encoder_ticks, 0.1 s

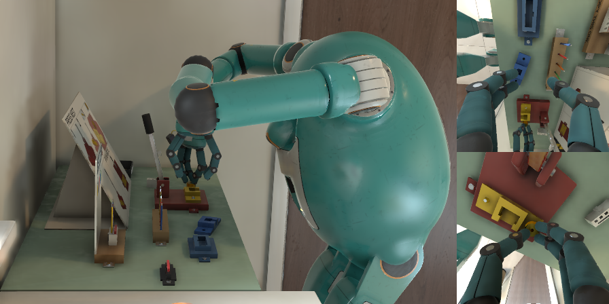R joints 56 84 -56 132 76 -77 118, 336 -293 58, -1 -1 -100, 58 -82 0, 6, tips 0 -13 144, 12 12 146, -12 9 147. L joints 92 33 -66 115 -96 97 100, 354 -8 150, 0 -1 -100, 100 1 0, 47, tips 0 33 145, 12 -32 147, -12 -32 147. Torso joints 449. Base. Camera 482 1584 566, -13 -97 -22, -99 12 5
2680,3006,1411,3549,2908,1167,3387,6,0,-13,144,12,12,146,-12,9,147,3098,2428,1301,3353,950,3153,3180,47,0,33,145,12,-32,147,-12,-32,147,449,0,0,2048

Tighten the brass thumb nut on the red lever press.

2665,2992,1430,3546,2898,1155,3729,0,0,-4,141,12,4,144,-12,0,143,3098,2428,1301,3352,950,3153,3178,47,0,32,145,12,-32,147,-12,-32,147,449,0,0,2048
